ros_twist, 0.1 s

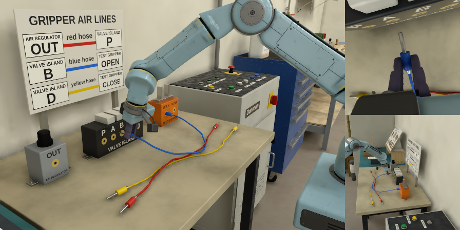R 678 247 75, 31 0 -95, 0 -100 0, 13. Base. Camera 83 876 436, 53 -78 -33, -82 -57 1

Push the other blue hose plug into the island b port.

twist: {linear: {x: 0.021, y: -0.094, z: -0.053}, angular: {x: 0.00, y: 0.00, z: 0.00}}
gripper: {position: 0.000}
cmd_vel: {linear: {x: 0.000, y: 0.000}, angular: {z: 0.00}}
